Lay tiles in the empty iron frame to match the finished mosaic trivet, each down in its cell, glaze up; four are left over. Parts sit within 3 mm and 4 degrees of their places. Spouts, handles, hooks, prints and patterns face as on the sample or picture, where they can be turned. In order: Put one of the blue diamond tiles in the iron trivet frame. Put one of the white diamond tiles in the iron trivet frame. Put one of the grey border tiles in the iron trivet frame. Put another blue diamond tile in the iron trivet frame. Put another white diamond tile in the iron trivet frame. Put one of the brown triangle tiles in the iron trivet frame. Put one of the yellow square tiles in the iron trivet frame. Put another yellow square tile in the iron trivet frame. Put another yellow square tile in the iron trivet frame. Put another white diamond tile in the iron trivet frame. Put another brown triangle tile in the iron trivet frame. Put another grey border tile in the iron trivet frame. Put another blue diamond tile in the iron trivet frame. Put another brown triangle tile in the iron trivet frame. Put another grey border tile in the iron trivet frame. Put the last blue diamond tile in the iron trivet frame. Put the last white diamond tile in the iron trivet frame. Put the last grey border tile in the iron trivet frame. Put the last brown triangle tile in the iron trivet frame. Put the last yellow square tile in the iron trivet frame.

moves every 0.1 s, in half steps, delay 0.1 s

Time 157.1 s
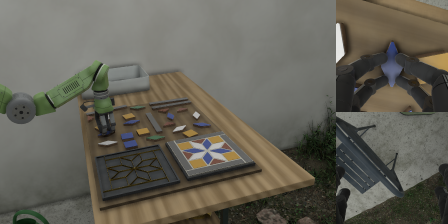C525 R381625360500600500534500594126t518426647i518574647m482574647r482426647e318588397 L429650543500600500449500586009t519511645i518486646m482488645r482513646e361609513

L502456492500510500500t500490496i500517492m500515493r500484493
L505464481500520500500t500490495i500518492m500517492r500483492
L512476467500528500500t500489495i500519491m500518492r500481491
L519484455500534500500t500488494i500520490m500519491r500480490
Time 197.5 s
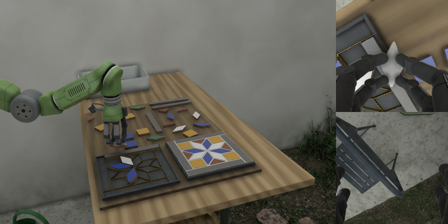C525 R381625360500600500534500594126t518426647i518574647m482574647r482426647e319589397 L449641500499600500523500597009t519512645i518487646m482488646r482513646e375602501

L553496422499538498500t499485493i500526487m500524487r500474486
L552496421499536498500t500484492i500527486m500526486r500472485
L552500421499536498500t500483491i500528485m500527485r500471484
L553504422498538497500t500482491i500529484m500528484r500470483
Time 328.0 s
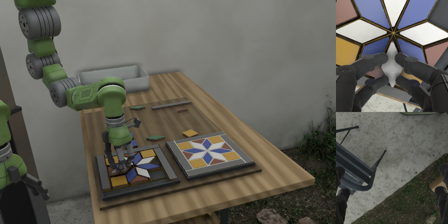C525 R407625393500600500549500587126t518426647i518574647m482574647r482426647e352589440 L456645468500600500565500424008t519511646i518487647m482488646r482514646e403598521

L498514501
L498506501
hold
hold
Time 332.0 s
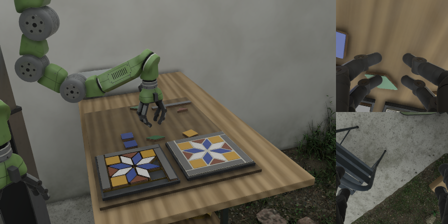C525 R407625394500600500549500587126t518426647i518574647m482574647r482426647e352590440 L479642545500600499583500556028t519522647i518478647m482478647r482522647e405601541

L517498574502462499500
L517498574500462500500
L516498572500462500500
L516498572502462499500
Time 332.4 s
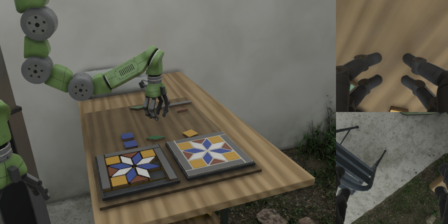C525 R407625394500600500549500587126t518426647i518574647m482574647r482426647e352590440 L483642560500600499563501578028t519522647i518478647m482478647r482522647e410601545

L516498572502462499500
L516498572502462499500
L516498572500460500500
L516498572500460500500
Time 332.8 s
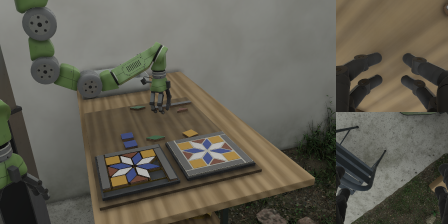C525 R407625394500600500549500587126t518426647i518574647m482574647r482426647e352590440 L487642576500600499539500592028t519522647i518478647m482478647r482522647e417601551

L516498572502462499500
L516498572502462499500
L515500573502462499500
L514502572502462499500
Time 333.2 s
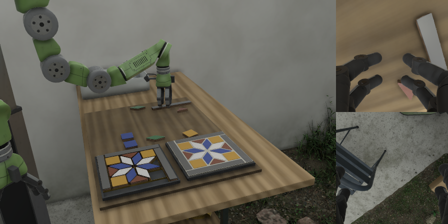C525 R407625394500600500549500587126t518426647i518574647m482574647r482426647e352590440 L491642592500600499511501599028t519522647i518478647m482478647r482522647e424599559

L514508569502462499500
L514512562502460499500
L510512550500464500500
L507510534502474499500
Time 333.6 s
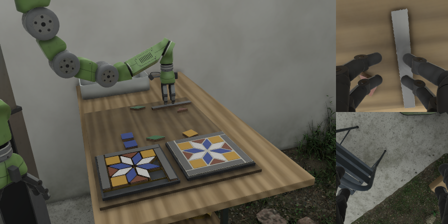C525 R407625394500600500549500587126t518426647i518574647m482574647r482426647e352590440 L494645607500600500482500598028t519522647i518478647m482478647r482522647e430596568

L502506518502484499500
L499500506
hold
hold
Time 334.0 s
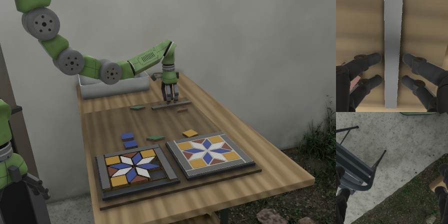C525 R407625394500600500549500587126t518426647i518574647m482574647r482426647e352590440 L496646612500600500468500595028t519522647i518478647m482478647r482522647e431595570

hold
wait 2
L496496498
hold
hold
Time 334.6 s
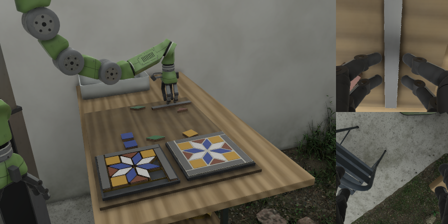C525 R407625394500600500549500587126t518426647i518574647m482574647r482426647e352590440 L496646611500600500469500595028t519522647i518478647m482478647r482522647e431595570

hold
L496510498e500514500
L496522498500498500500
L497524499
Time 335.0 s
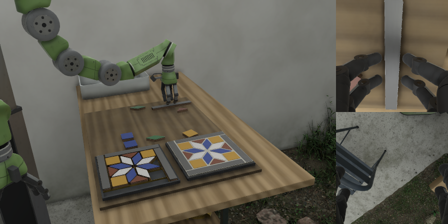C525 R407625394500600500549500587126t518426647i518574647m482574647r482426647e352590440 L495648611500600500468500595028t519522647i518478647m482478647r482522647e431596570

L497516499
hold
L497500499
L497498499
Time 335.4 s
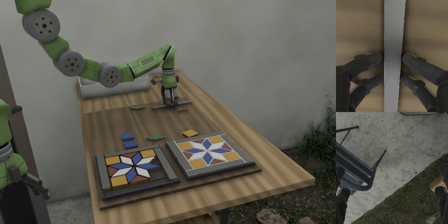C525 R407625394500600500549500587126t518426647i518574647m482574647r482426647e352590440 L495651611500600500468500595028t519522647i518478647m482478647r482522647e431598570

hold
Lt500497500i500503500m500503500r500497500
Lt500495500i500505500m500505500r500495500
Lt500495500i500505500m500505500r500495500
Lt500495500i500505500m500505500r500495500
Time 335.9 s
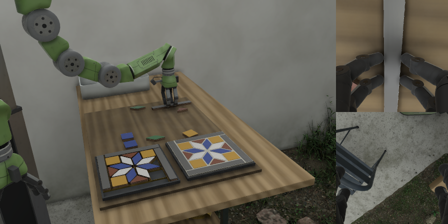C525 R407625394500600500549500587126t518426647i518574647m482574647r482426647e352590440 L495651611500600500468500595022t519519647i518481647m482481647r482519647e431598570

Lt500498499i500503499m500503499r500497499
Lt500494497i500509496m500509496r500491496
hold
Li500508497m500508497r500492497
hold
Li500505499m500505499r500494499
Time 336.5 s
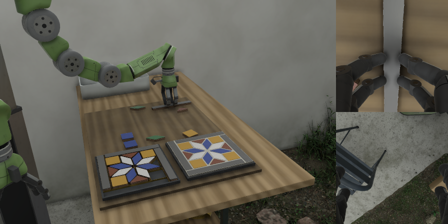C525 R407625394500600500549500587126t518426647i518574647m482574647r482426647e352590440 L495651611500600500468500595012t519514645i518486645m482486645r482514645e431598570

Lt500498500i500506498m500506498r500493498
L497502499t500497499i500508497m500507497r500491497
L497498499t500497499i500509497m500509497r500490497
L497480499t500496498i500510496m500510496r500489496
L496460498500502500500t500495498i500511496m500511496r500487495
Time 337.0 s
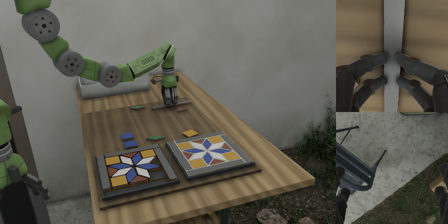C525 R407625394500600500549500587126t518426647i518574647m482574647r482426647e352590440 L495650611500600500468500595009t519512645i518487645m482487645r482515646e431598570

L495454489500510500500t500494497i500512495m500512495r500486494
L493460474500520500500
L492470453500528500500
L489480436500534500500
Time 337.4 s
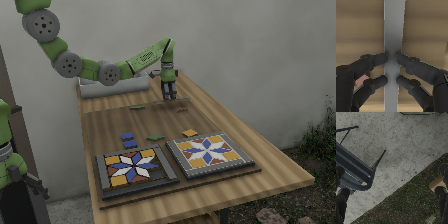C525 R407625394500600500549500587126t518426647i518574647m482574647r482426647e352590440 L494642606500600500480500598009t519512645i518487645m482487645r482515646e430597567

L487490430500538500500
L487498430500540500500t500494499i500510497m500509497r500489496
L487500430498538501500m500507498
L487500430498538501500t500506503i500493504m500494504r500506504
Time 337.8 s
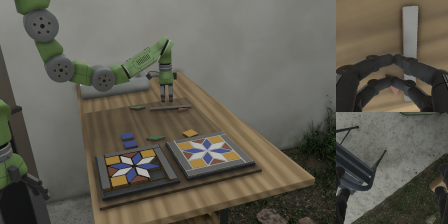C525 R407625394500600500549500587126t518426647i518574647m482574647r482426647e352590440 L493641593500600501505499600000t519508643i518495642m482494643r482506643e426599561

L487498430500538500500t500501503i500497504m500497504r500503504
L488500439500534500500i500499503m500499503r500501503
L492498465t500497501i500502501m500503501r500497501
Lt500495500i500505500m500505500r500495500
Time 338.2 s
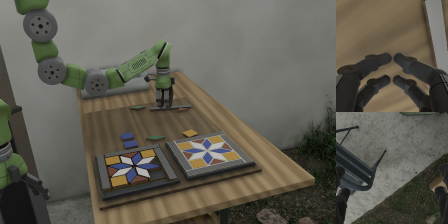C525 R407625394500600500549500587126t518426647i518574647m482574647r482426647e352590440 L491641579500600501530499595001t519509647i518492647m482491647r482509647e421601554

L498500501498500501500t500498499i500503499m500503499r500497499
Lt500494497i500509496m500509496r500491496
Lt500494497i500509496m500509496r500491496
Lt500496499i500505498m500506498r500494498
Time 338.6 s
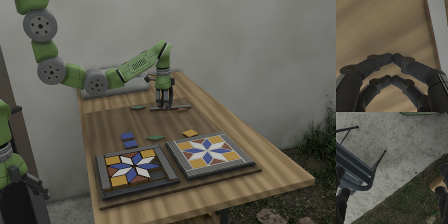C525 R407625394500600500549500587126t518426647i518574647m482574647r482426647e352590440 L491641579500600500531500595000t519507646i518494646m482494646r482506646e421600554

L499500506500496500500t500498499i500503498m500503498r500497498
L501502521500488500500t500505500i500495500m500496500r500504500
L504506545500478500500t500513500i500487500m500487500r500513500
L508510570500470500500t500514500i500485500m500485500r500515500
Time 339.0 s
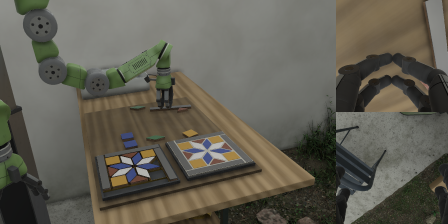C525 R407625393500600500549500587126t518426647i518574647m482574647r482426647e352590440 L491641582500600500525500597002t519510646i518492646m482492646r482508646e422600555

L511512583499468498500
L510514581501466497500t500504500
L507514564502470499500
L503510543502476499500
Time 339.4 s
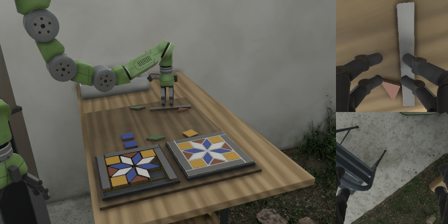C525 R407625394500600500549500587126t518426647i518574647m482574647r482426647e352590440 L494645599500600499501501600027t519522646i518479646m482478646r482521646e427600562

L499504522502486499500
L498500508502494499500
hold
hold
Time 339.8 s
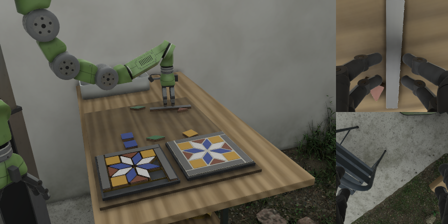C525 R407625394500600500549500587126t518426647i518574647m482574647r482426647e352590440 L494646603500600500492500600028t519522646i518478646m482478646r482522646e429599566

L497508502
L497520502
L497520502
L497516499
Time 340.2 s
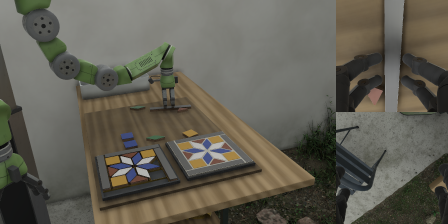C525 R407625394500600500549500587126t518426647i518574647m482574647r482426647e352590440 L494650604500600500492500600028t519522646i518478646m482478646r482522646e428600566

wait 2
L497498499
hold
Lt500498500i500501500m500502500r500498500
Lt500496500i500504500m500504500r500496500
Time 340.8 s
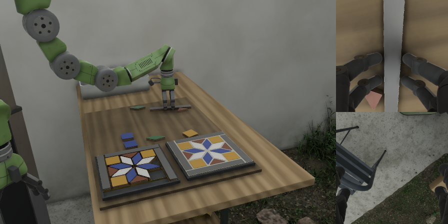C525 R407625394500600500549500587126t518426647i518574647m482574647r482426647e352590440 L494651604500600500492500600028t519522646i518478646m482478646r482522646e428601565

Lt500496500
Lt500496500m500504500r500496500
Lt500496500i500504500m500504500r500496500
Lt500501500m500504500r500496500
Lt500501500i500501500m500499500r500501500
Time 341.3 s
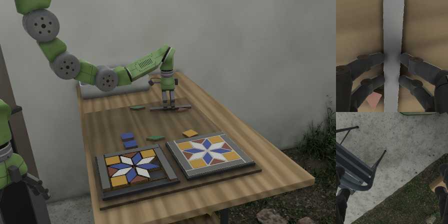C525 R407625394500600500549500587126t518426647i518574647m482574647r482426647e352590440 L494651604500600500492500600019t519517647i518483646m482482647r482517647e428601565

Lt500495498i500505498m500506498r500494498
Lt500492498i500507497m500509497r500491497
Lm500508497
Li500506499m500507498
Lt500497499i500506498m500507497r500493497
